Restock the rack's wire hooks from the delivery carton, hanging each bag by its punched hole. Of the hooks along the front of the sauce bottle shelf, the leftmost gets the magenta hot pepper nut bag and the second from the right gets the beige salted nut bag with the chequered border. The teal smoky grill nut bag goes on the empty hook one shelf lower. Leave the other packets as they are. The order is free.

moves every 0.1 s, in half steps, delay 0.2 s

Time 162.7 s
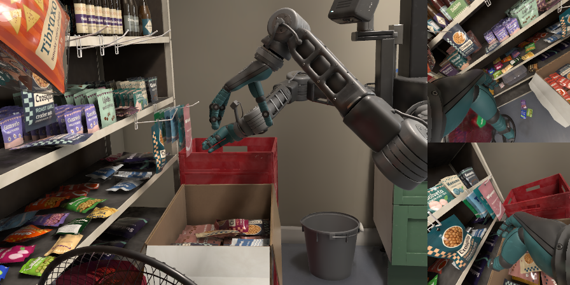C512 R487587649415552495500511599062t515509624i521585626m504586625r487585622e576543699 L512544511500600500600500492096t515512623i521394624m504394625r487393622e582552456

hold
hold
hold
R506514515498502489500t500505500i500496500m500495500r500495500
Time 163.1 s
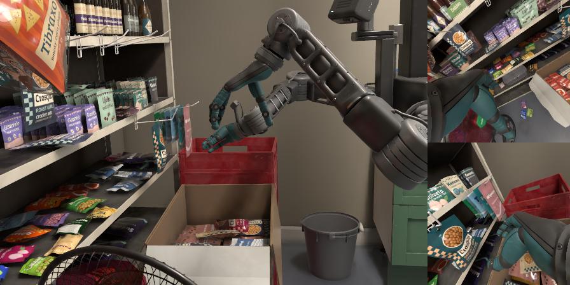C512 R487587649415552495500511599062t515509624i521585626m504586625r487585622e576543699 L512544511500600500600500492096t515512623i521394624m504394625r487393622e582552456

R513530530500502479500
R515540542500502472500t500505500i500496500m500495500r500495500
R517546546500504468500t500504500i500495500m500495500r500496500
R519548549501504465500t500499500i500499500m500500501
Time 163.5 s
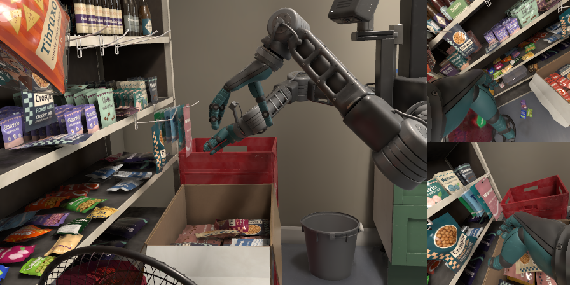C512 R489591653420560495502511599054t515512624i521582626m504582625r487581622e578544701 L512544511500600500600500492096t515512623i521394624m504394625r487393622e582552456

R519550549500504463500t500505500i500497500m500499500r500498500
R518550552500504463500t500502500i500498500m500498500
R518550552501502465500t500506499i500496499
R518550552501502465500t499500500i500499500m500499500
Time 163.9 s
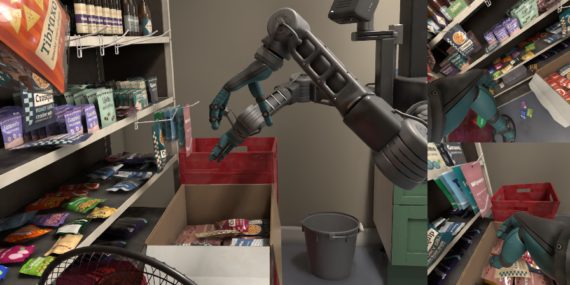C512 R493602664438579497508510599049t515515624i521579626m504579625r487578622e581547705 L512544511500600500600500492096t515512623i521394624m504394625r487393622e582552456

R517552550500504463500t500499500m500499500e501504502
R516558551500504463500
R516564551501504465500
R514578548501504469500
